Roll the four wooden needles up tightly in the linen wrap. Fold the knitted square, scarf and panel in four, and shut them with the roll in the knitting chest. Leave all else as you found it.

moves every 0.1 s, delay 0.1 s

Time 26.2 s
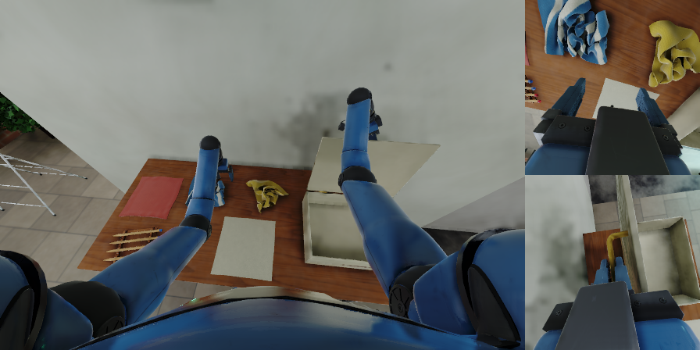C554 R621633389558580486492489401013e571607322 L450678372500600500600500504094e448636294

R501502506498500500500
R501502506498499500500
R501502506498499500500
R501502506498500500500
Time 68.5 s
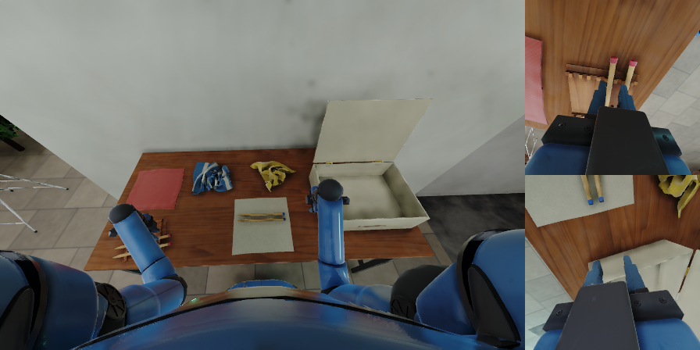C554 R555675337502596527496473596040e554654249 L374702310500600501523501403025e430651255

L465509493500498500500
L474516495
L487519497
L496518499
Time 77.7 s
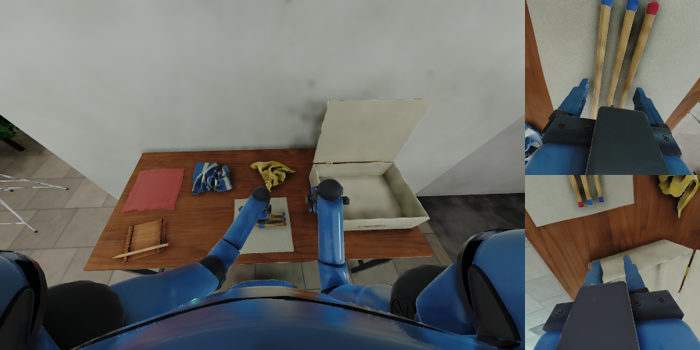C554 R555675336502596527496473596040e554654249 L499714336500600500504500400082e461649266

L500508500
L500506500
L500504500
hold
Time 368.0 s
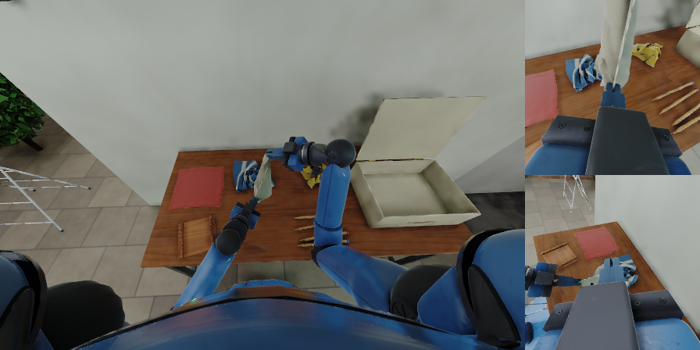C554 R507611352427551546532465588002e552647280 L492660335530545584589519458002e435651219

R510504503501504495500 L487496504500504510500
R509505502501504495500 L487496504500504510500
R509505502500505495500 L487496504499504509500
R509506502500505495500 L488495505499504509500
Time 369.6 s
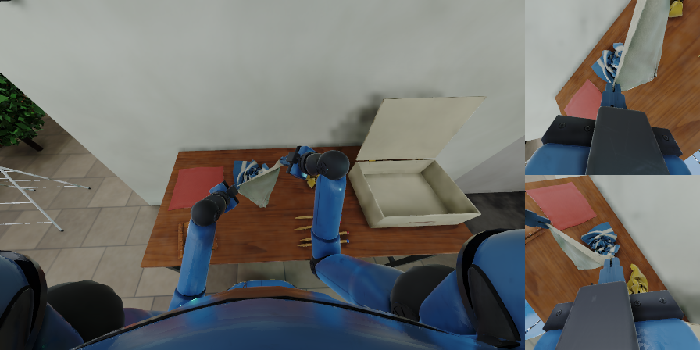C554 R520624355459566563540451577002e550650272 L473649344521562575552558437002e445654233

R504510501501505495500 L493490506499504509500
R505510501501505495500 L493490506500504509500
R504511500501504495500 L493490506500504509500
R503511500501504495500 L494490507499504509500
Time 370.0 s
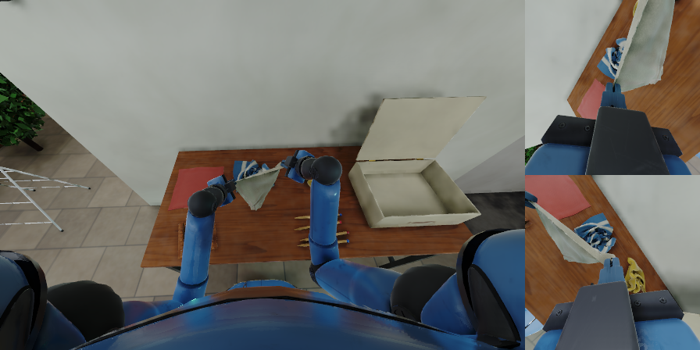C554 R521629355468568566541447574002e550651267 L470645347517565574539564434002e447654241

R503511500501505495500 L494490507499504510500
R502511500500505495500 L495490507499504510500
R502511500500504494500 L495489506500504509500
R502511500501504495500 L496490506500503509500
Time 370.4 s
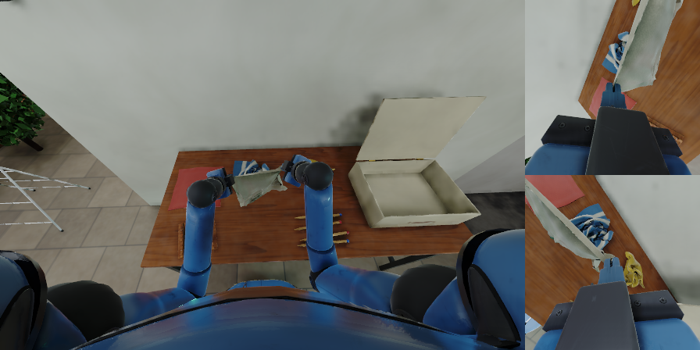C554 R522633355477569568542443571002e549652263 L468640350513568572526568431002e449654250

R501510499501504496500 L497491505500503508500
R501507499501503496500 L498493504499503506500
R501505500500503497500 L498494503500502504500
R501503500 L498497502
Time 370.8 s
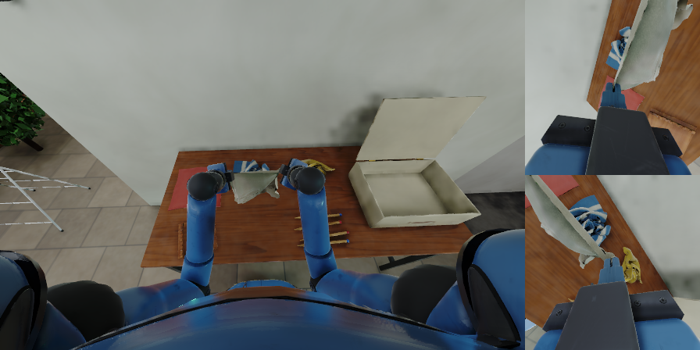C554 R522637355484570570542441569002e549653260 L467637352510570571516569430002e450653255

hold
hold
hold
hold
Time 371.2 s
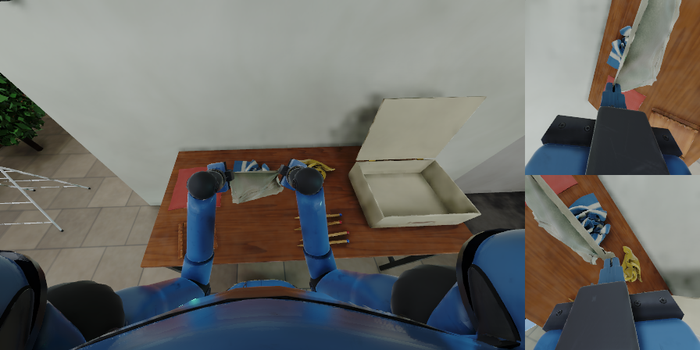C554 R522637355484570570542441569002e549653260 L467637352510570571516569430002e450653255

hold
hold
hold
hold
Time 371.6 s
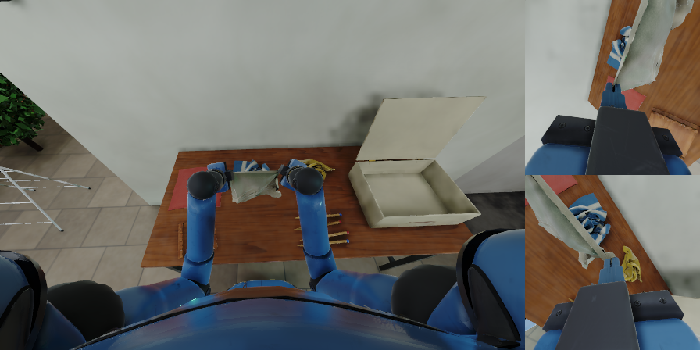C554 R522637355484570570542441569002e549653260 L467637352510570571516569430002e450653255

hold
hold
hold
hold
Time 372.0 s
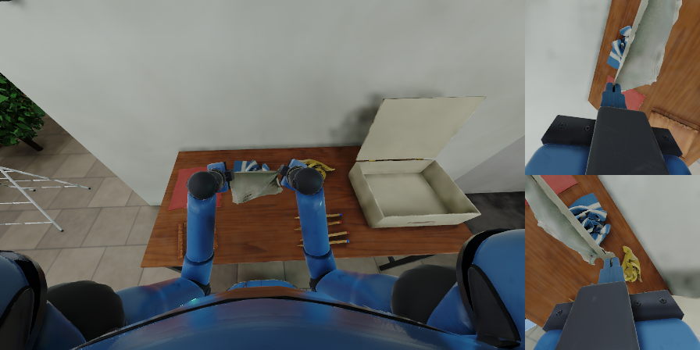C554 R522637355484570570542441569002e549653260 L467637352510570571516569430002e450653255

hold
hold
hold
hold
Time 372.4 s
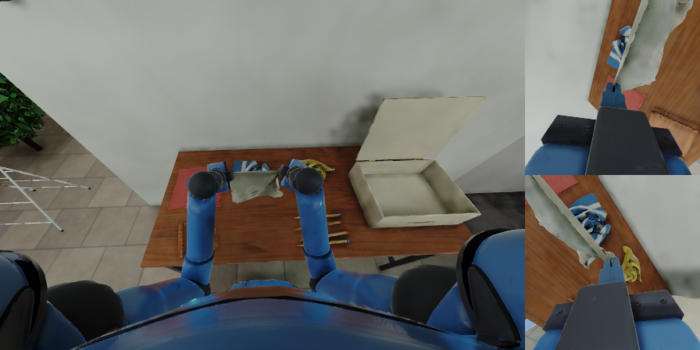C554 R522637355484570570542441569002e549653260 L467637352510570571516569430002e450653255

hold
hold
hold
hold
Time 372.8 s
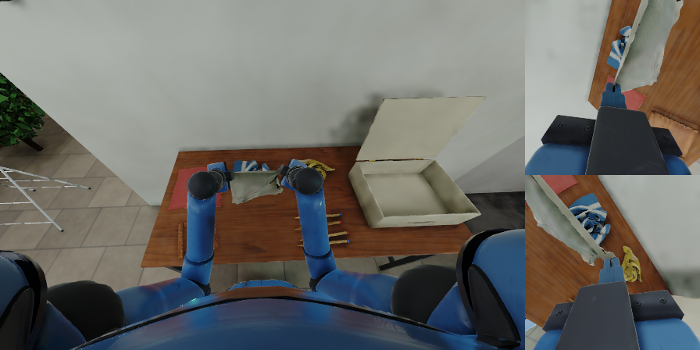C554 R522637355484570570542441569002e549653260 L467637352510570571516569430002e450653255

hold
hold
hold
hold
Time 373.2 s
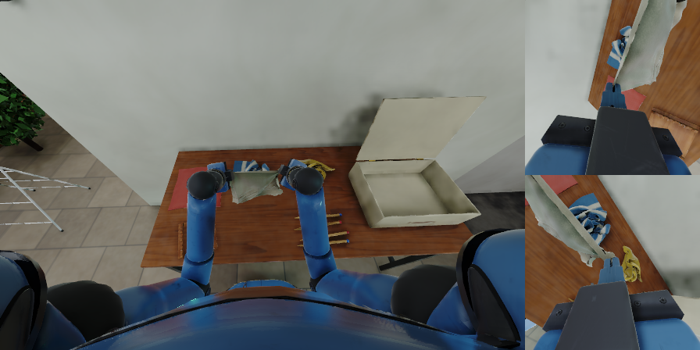C554 R522637355484570570542441569002e549653260 L467637352510570571516569430002e450653255

hold
hold
hold
hold
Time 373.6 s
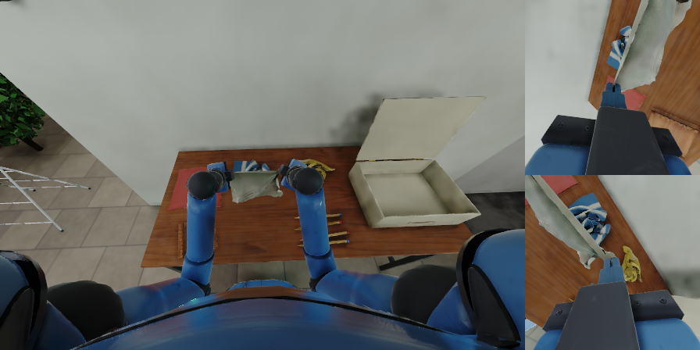C554 R522637355484570570542441569002e549653260 L467637352510570571516569430002e450653255

hold
hold
hold
hold
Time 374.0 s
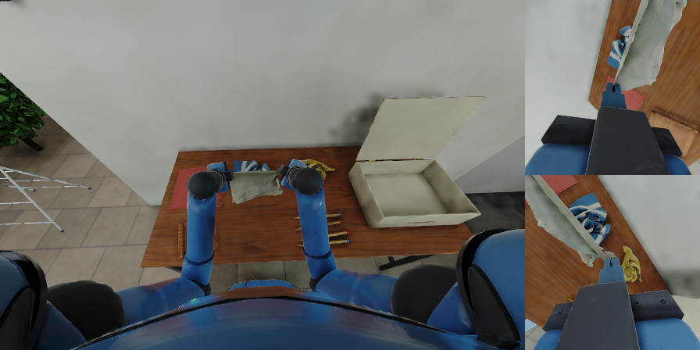C554 R522637355484570570542441569002e549653260 L467637352510570571516569430002e450653255

hold
hold
hold
B496500500
B486501500
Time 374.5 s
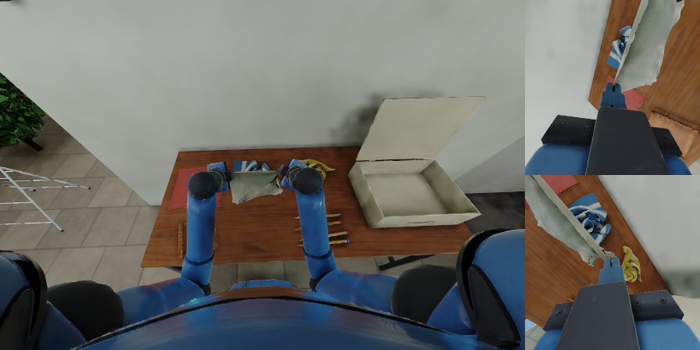C554 R522637355484570570542441569002e549653260 L467637352510570571516569430002e450653255

B473501500
B462502500
B452502501
B444502501
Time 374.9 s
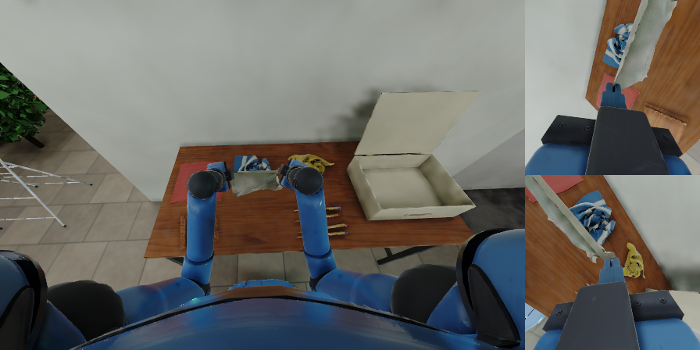C554 R522638354484570570542441569002e549653261 L467638352510570571516569429002e450653256

B439502500
B438503500
B438503501
B440503501
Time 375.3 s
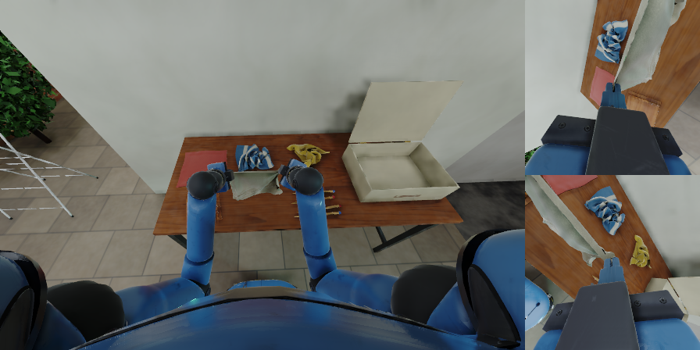C554 R522637355484570570542441569002e549653260 L467637352510570571516570430002e450653255

B446502500
B454502500
B463501500
B475501500
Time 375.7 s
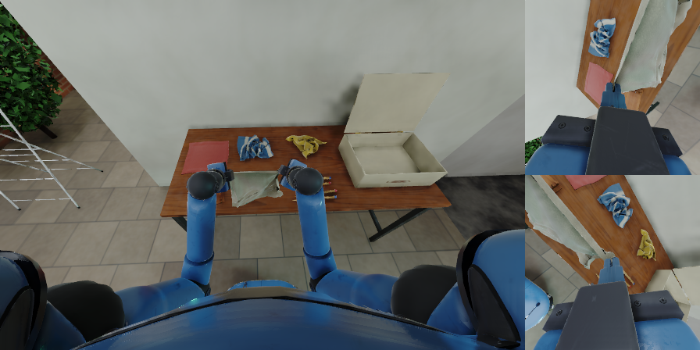C554 R522637355484569570542440568002e549653262 L467637353510569571516570430002e450653257

B487501500
hold
hold
hold
